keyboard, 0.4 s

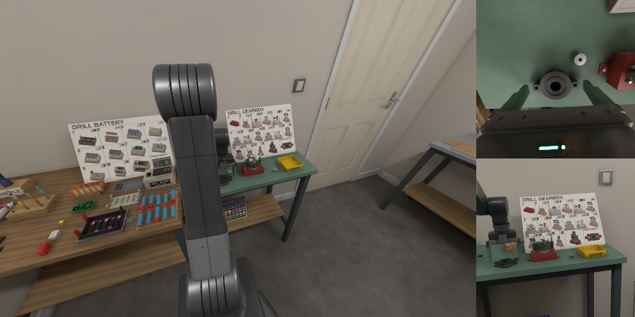R -76 544 583, 0 100 0, 94 0 35, 110. Base. Camera 1427, 0 59 80, 100 0 0

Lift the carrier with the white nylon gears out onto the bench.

> d20 r72 w10 q4 x40
